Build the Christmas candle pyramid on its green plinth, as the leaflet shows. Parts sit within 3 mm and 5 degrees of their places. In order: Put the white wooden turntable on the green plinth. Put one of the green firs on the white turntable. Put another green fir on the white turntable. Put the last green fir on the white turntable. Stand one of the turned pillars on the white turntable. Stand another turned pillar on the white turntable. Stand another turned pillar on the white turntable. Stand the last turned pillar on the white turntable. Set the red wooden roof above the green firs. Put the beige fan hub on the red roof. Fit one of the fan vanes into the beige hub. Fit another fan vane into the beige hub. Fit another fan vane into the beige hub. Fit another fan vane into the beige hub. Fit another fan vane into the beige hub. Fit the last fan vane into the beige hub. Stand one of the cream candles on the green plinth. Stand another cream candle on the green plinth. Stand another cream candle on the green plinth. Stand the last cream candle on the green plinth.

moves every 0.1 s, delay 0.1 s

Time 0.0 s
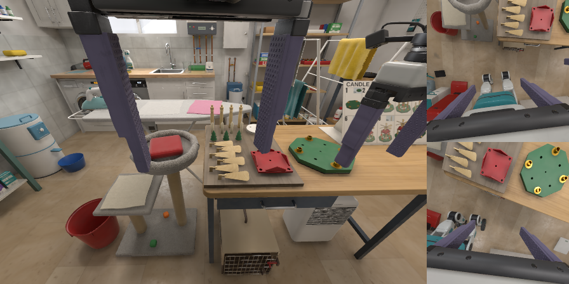C533 R580551312500600499597500523128e624502254 L499529286500600500597500524128e435477249 E486533

hold
R500498500 L500498500
R500492500e500492500 L500492500e500492500
R500484500e500484500 L500484500e500483500
R500478500e500478500 L500478500e500479500
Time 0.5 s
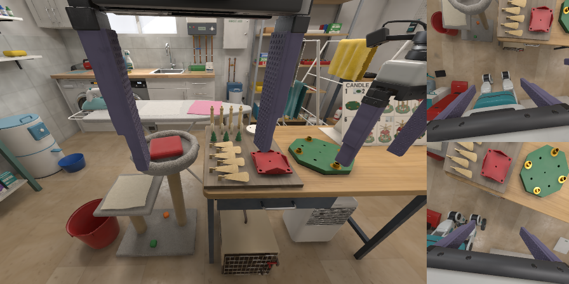C533 R580551312500600499597500523128e624503254 L499529286500600500597500524128e435478249 E486533

R500474500e498477500 L500474500e501479500
R500476500e499478500 L500476500e501480500
R500479500e500480500 L500479499e501480500
R500481500e500480500 L500481500e500480500
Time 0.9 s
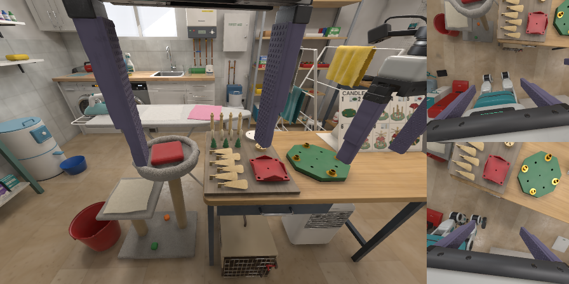C533 R580549312500600499597500523128e624502254 L499527286500600500597500524128e436478249 E486533

R500481500e500480500 L500481500e500480500
R500481500e500480500 L500481500e500480500
R500481500e501481500 L500481500e500480500
R500484500e501482500 L500484500e499480500
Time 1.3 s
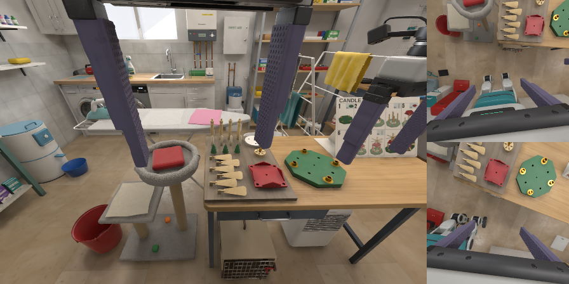C533 R580549313500600499597500523128e624502254 L499528286500600500597500524128e436478249 E486533

R500490500e502486500 L500490500e498483501
R500496500 L500496500
hold
hold
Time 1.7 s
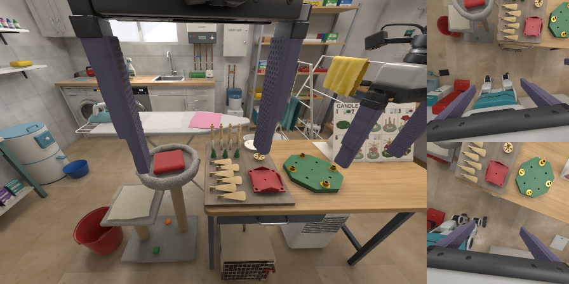C533 R580552312500600499597500523128e624502255 L499530286500600500597500524128e435477249 E486533

hold
hold
B500500499
B500500493
B500500484
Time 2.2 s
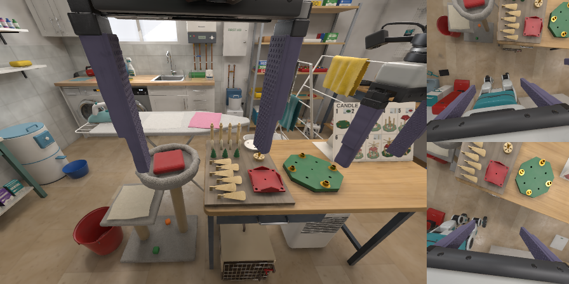C533 R580551312500600499597500523128e624502255 L499530286500600500597500524128e435477249 E486533

B500500474
R501500499 L501500500 B500500464
B500500456
B501500449
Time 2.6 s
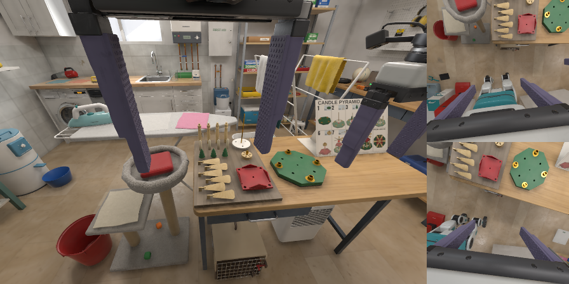C533 R580551312500600499597500523128e624502256 L499530286500600500597500524128e435477247 E486533

B501500442
R501500500 B501500435
L501500500 B500500430
B500500426
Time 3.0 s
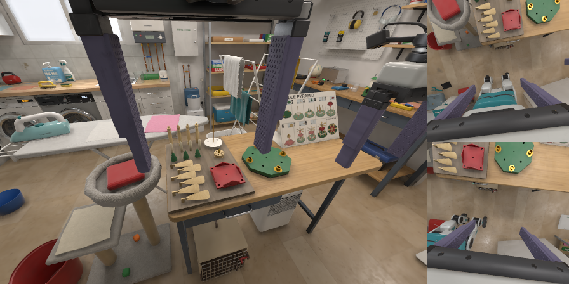C533 R581551312500600499597500523128e623502257 L499530286500600500597500524128e434477247 E486533

B500500423
B501500421
B501500420
B501500420
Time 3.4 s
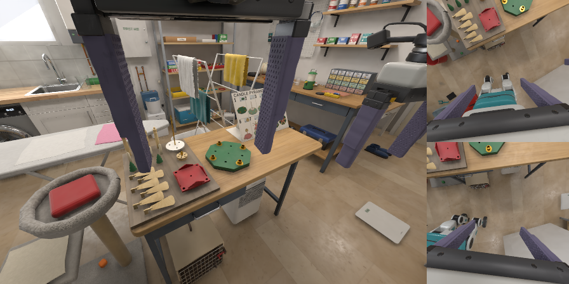C533 R581551312500600499597501523128e623502258 L499530286500600500597500524128e434477247 E486533

B500500422
B500500426
B501500430
B501500434
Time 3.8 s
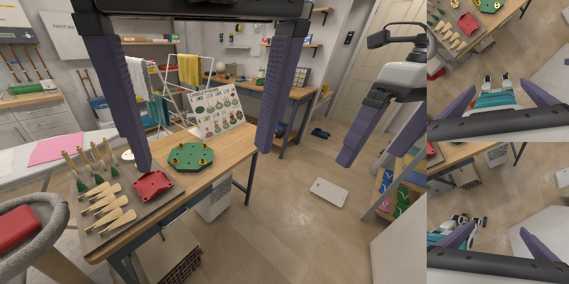C533 R581551312499600499597501523128e623502257 L499530286500600500597500524128e435477247 E486533

B500500440
B500500447
B500500455
B501500464
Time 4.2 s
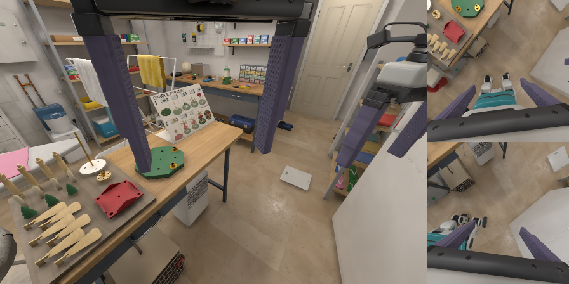C533 R581551312499600499597501523128e624502256 L499530286500600500597500524128e435477248 E486533

R499500501 L499500500 B501500473
B500500482
B500500491
R499499500 B503500495
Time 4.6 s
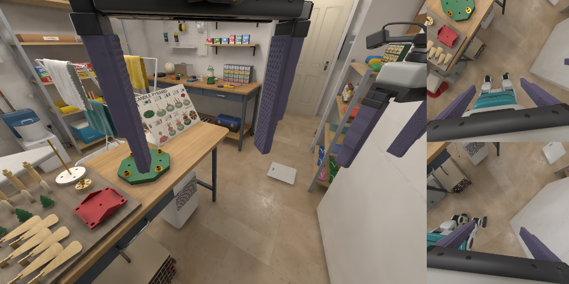C533 R580551312500600499597500523128e624502255 L499530286500600500597500524128e435477249 E486533

B510500491
B520500482
B530499473
R501502501 B538498465
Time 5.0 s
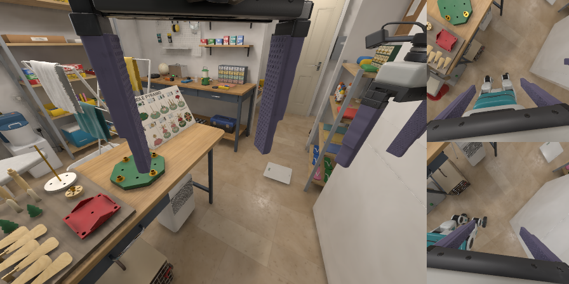C533 R580551313500600500597500523128e624502255 L499529286500600500597500524128e435477247 E486533

B546498459
B553498453
B558498447
R500500501 B562497443
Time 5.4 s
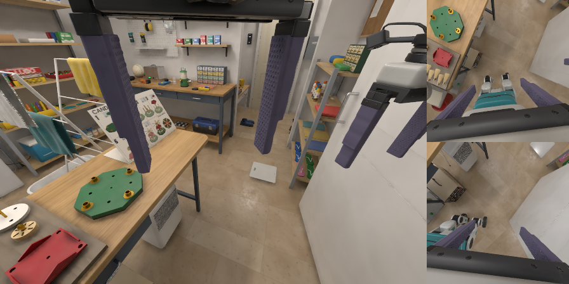C533 R580551312500600500597500523128e625502254 L499529286500600500597500524128e436477244 E486533

B565496441
B567496439
B567496438
B567496439
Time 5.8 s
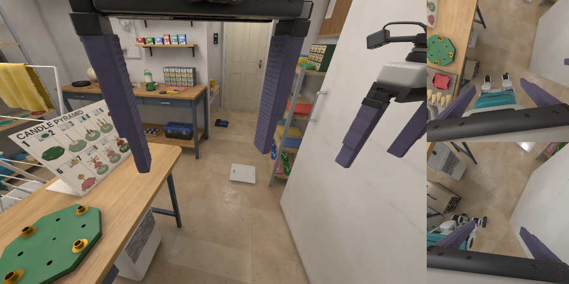C533 R580551312500600499597500523128e625502253 L499530286500600500597500524128e436477243 E486533

B564496442
B560497445
B556498449
B550498455
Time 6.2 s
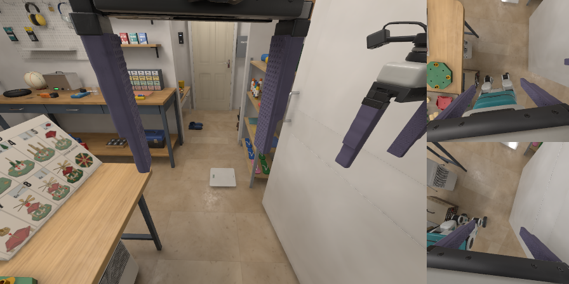C533 R580551312500600499597501523128e625502253 L499530286500600500597500524128e435477244 E486533

B543498461
B534499468
B526499476
B517500485
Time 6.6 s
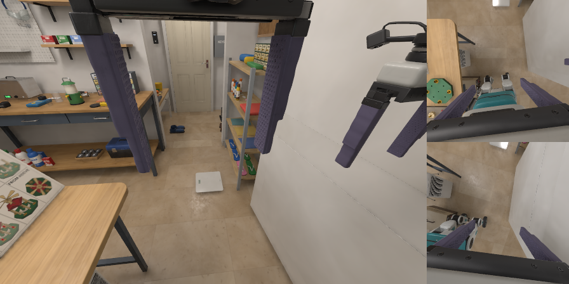C533 R580551312500600499597501523128e624502253 L499530286500600500597500524128e435477246 E486533

R499499500 B508500493
B501500502
B499500512
R500500499 B500500521
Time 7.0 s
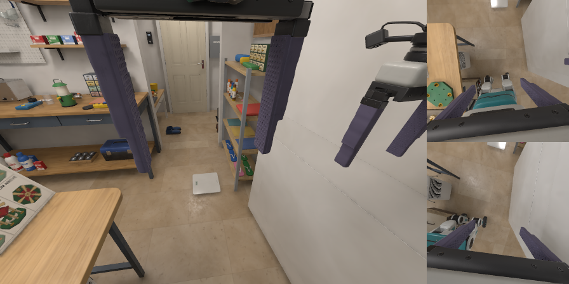C533 R580551313500600499597500523128e624502254 L499530286500600500597500524128e436477249 E486533

R499501501 L498500501 B501500530
B501500539
R499500500 B501500547
B501500554
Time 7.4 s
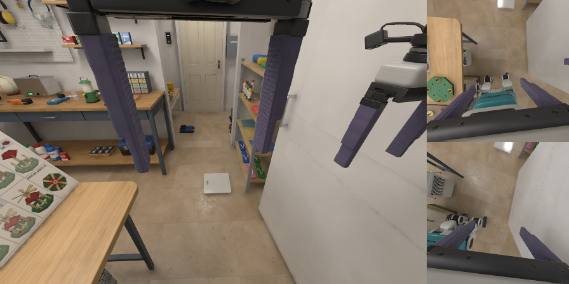C533 R580551313500600499597500523128e625502252 L499530286500600500597500524128e436477250 E486533

B501500560
R499500501 B501500566
B501500571
B502500575
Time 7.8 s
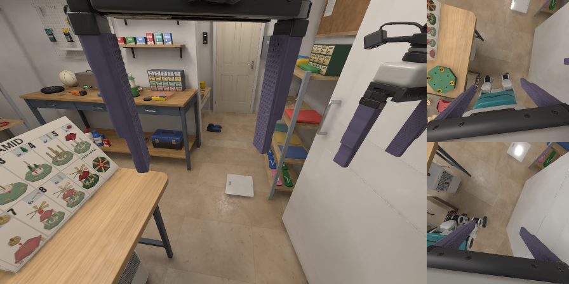C533 R580551313500600499597500523128e625501251 L499529286500600500597500524128e436477251 E486533

B502500578
B501500579
L499500500 B501501580
B501501579
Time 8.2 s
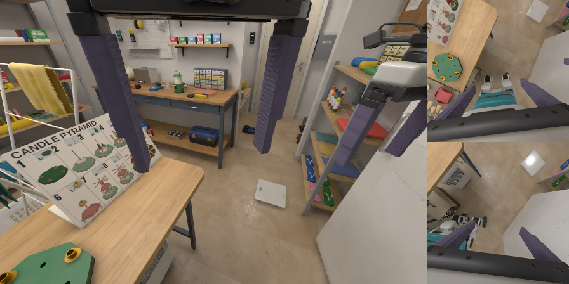C533 R580551313500600499597500523128e625501251 L499530286500600500597500524128e436477251 E486533

B501500577
B501500574
B501500570
B501500565
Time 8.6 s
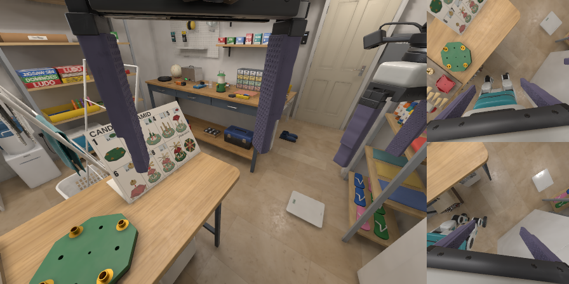C533 R580551313500600499597500523128e625501251 L498530286500600500597500524128e436477250 E486533

R500500500 B501500559
L501500500 B501500552
B500500545
B500500537
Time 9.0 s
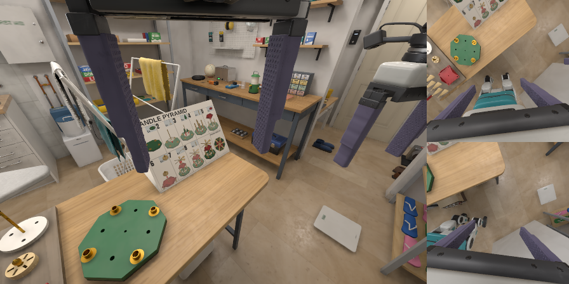C533 R580551313500600499597500523128e625501253 L499530286500600500597500524128e436477250 E486533

R501500499 B500500528
B501500519
L501500500 B500500509
R501500500 L501500500
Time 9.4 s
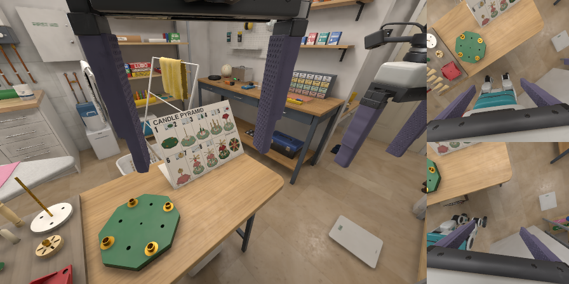C533 R580551313500600499597500523128e624502254 L499530286500600500597500524128e435477249 E486533

hold
hold
hold
hold
